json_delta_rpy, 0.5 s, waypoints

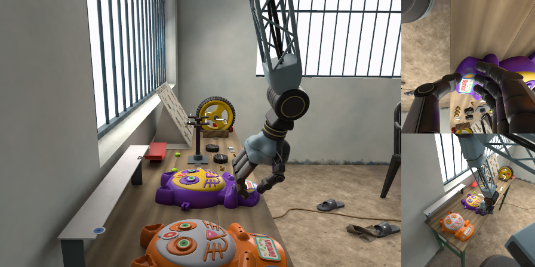R 555 -14 811, 31 -17 -94, 82 55 17, 27, tips 0 -26 176, 30 24 178, 0 24 178, -30 24 178. Camera 326 752 1168, 44 -86 -25, -89 -46 1

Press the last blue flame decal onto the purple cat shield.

{"arm": {"position": {"x": -8.6, "y": 6.0, "z": -3.6}, "rotation": {"roll": -0.8, "pitch": 0.8, "yaw": -0.3}, "thumb": {"thumb_x": 0.0, "thumb_y": -0.1, "thumb_z": 0.0}, "index": {"index_x": 0.0, "index_y": 0.3, "index_z": 0.0}, "ring": {"ring_x": 0.0, "ring_y": 0.0, "ring_z": -0.1}}}
